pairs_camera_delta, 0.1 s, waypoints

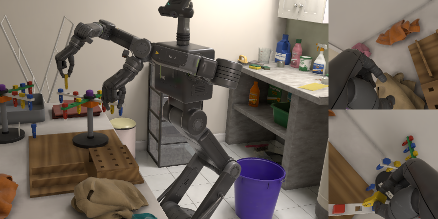R -465 -163 1820, -4 95 30, -81 15 -57, 4, tips 15 33 124, 16 58 126, 7 45 62, -10 43 56, -22 42 51. L -181 -12 1381, -4 95 31, 86 -12 50, 15, tips 15 -26 124, 15 -68 125, 6 -43 74, -10 -40 66, -22 -39 59. Base. Camera 1542, 4 -95 -30

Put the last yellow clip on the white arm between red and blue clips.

R: position x=+9 y=-5 z=+2 rotation rx=+1.3 ry=-19.6 rz=-6.2 grip=-4 thumb thumb_x=+2 thumb_y=+16 thumb_z=-6 index index_x=+2 index_y=-17 index_z=-7 middle middle_x=+0 middle_y=-1 middle_z=+0 ring ring_x=+0 ring_y=+0 ring_z=+0 little little_x=+1 little_y=-1 little_z=+0 | L: position x=+0 y=+0 z=+0 grip=-1 thumb thumb_x=+0 thumb_y=+1 thumb_z=+0 index index_x=+0 index_y=-1 index_z=+1 middle middle_x=+0 middle_y=+0 middle_z=+0 ring ring_x=+0 ring_y=-1 ring_z=-1 little little_x=+0 little_y=+0 little_z=+0 | base forward=+0 left=+0 turn_left=+0.0
